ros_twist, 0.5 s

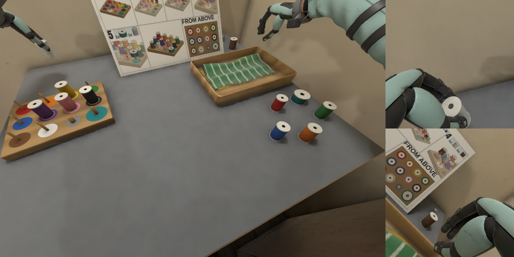R 850 -235 108, 34 14 -93, 85 38 37, 14, tips 13 26 104, 17 53 105, 4 53 105. L 768 445 110, 26 -24 -94, -70 -72 -2, 23, tips 13 -21 104, 18 -56 105, 4 -57 106. Base. Head 0 28. Camera 306 0 313, 60 0 -80, 0 -100 0

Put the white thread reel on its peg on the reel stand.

right_twist: {linear: {x: 0.000, y: 0.001, z: 0.000}, angular: {x: 0.00, y: 0.00, z: 0.00}}
right_gripper: {position: 0.014}
right_thumb: {thumb_x: 0.000, thumb_y: 0.000, thumb_z: 0.000}
right_index: {index_x: 0.000, index_y: 0.000, index_z: 0.000}
right_middle: {middle_x: 0.000, middle_y: 0.000, middle_z: 0.000}
left_twist: {linear: {x: -0.181, y: -0.063, z: 0.005}, angular: {x: 0.03, y: 0.02, z: -0.56}}
left_gripper: {position: 0.008}
left_thumb: {thumb_x: 0.002, thumb_y: -0.002, thumb_z: 0.000}
left_index: {index_x: 0.000, index_y: 0.000, index_z: 0.000}
left_middle: {middle_x: 0.000, middle_y: 0.000, middle_z: 0.000}
cmd_vel: {linear: {x: 0.000, y: 0.000}, angular: {z: 0.000}}
head: {pan: 0.00, tilt: 0.00}
